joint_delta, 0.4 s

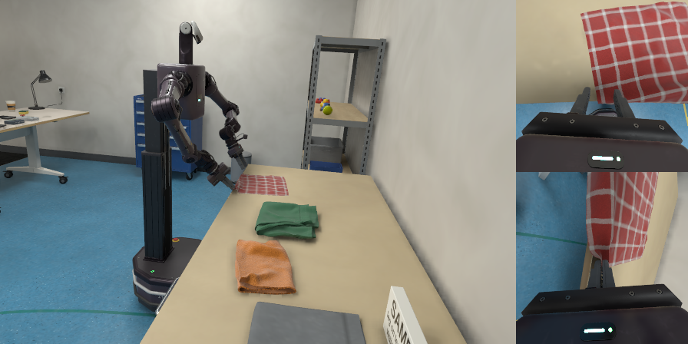R joints 50 74 -124 120 31 -27 -29, 364 -222 827, 67 27 -70, 64 26 72, 2. L joints 36 42 -83 121 -35 -73 114, 373 61 854, 52 -6 -85, -11 -99 0, 44. Torso joints 796. Base. Camera 668 -1842 1417, -11 95 -29, 99 13 6

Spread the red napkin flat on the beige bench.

R458475485478603521463498 L354421787454257489520489 B500500500
